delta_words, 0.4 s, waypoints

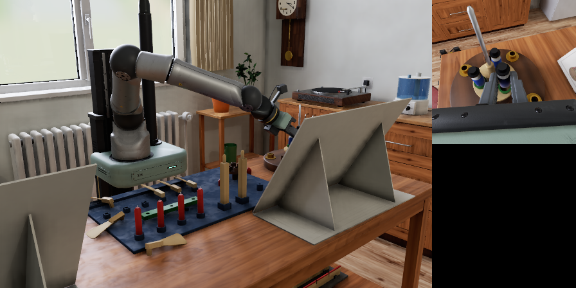R 255 316 1258, 72 59 37, 48 -2 -88, 18. Base. Camera 431, 0 26 96, 100 1 0

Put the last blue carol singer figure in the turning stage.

R down 9 away 1 tipaway 0 close 18 B500500500
